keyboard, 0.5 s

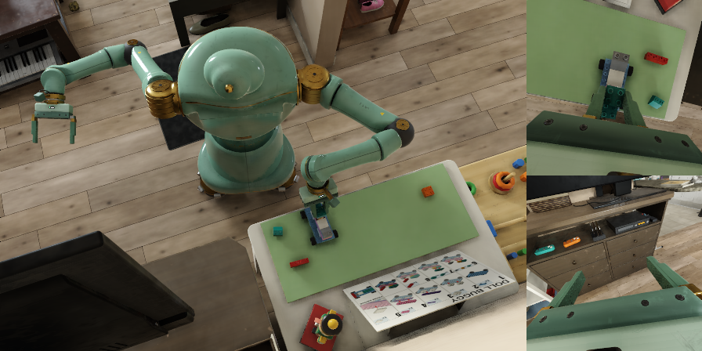R -722 1480 682, -2 36 -93, -99 -10 -1, 110. L 172 1504 436, 13 92 -36, -95 1 -32, 31. Base. Camera 1635, -1 94 35, 100 1 0

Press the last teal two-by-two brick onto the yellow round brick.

L> d1 f7 w1 x10
